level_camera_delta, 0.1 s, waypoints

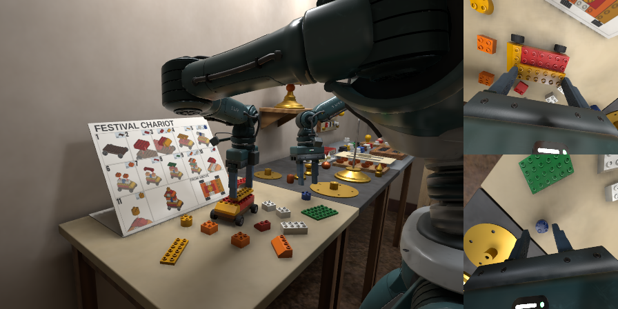R 269 281 919, 6 98 -17, -93 0 -37, 45. L 35 262 770, 0 100 1, 49 -1 87, 88. Base. Camera 346, 1 21 98, 100 -3 0

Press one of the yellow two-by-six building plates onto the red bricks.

R500500500500500500500 L503502501500498502490 B500500500
